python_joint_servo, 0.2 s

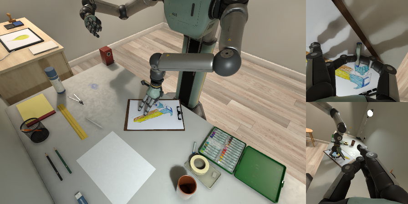R joints 12 57 10 102 -68 45 110, 511 -266 342, 25 97 -7, 88 -20 43, 0, tips 0 24 137, 23 9 155, 0 33 157, -23 9 155. L joints 76 31 -98 104 -72 -18 164, 468 97 8, 6 -8 -100, -100 -5 -5, 4, tips 0 14 129, 23 -91 139, 0 -8 131, -23 -93 137. Torso joints 688. Camera 941 553 722, -49 -48 -73, -70 72 0
right.servo_j([0.215, 0.993, 0.172, 1.784, -1.180, 0.778, 1.922])
right.gripper.move(0.000)
right.move_thumb(0.000, 0.024, 0.137)
right.move_index(0.023, 0.009, 0.155)
right.move_middle(0.000, 0.033, 0.157)
right.move_ring(-0.023, 0.009, 0.155)
left.servo_j([1.318, 0.539, -1.709, 1.817, -1.262, -0.308, 2.860])
left.gripper.move(0.004)
left.move_thumb(0.000, 0.014, 0.129)
left.move_index(0.023, -0.091, 0.139)
left.move_middle(0.000, -0.008, 0.131)
left.move_ring(-0.023, -0.093, 0.137)
torso.move(0.688)

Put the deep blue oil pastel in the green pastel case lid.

right.servo_j([0.214, 0.993, 0.173, 1.785, -1.180, 0.778, 1.923])
right.move_thumb(0.000, 0.034, 0.128)
right.move_middle(0.000, 0.019, 0.155)
left.servo_j([1.340, 0.558, -1.690, 1.845, -1.291, -0.283, 2.875])
left.gripper.move(0.000)
left.move_thumb(0.000, 0.011, 0.127)
left.move_middle(0.000, -0.003, 0.127)
left.move_ring(-0.023, -0.092, 0.139)
